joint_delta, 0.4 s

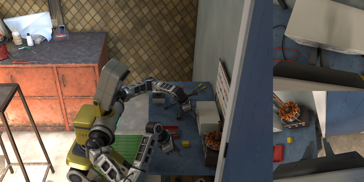R joints 85 46 -50 118 -105 103 49, 459 -167 971, 56 15 -82, 25 -97 0, 31. L joints 65 60 -53 111 -123 89 52, 514 308 834, 52 9 -85, 17 -99 -1, 11. Torso joints 228. Base. Camera 521 -1237 2090, -19 80 -57, 98 21 -4

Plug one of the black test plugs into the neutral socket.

R499499499498499499499500 L501493499485489488493489 B500500500
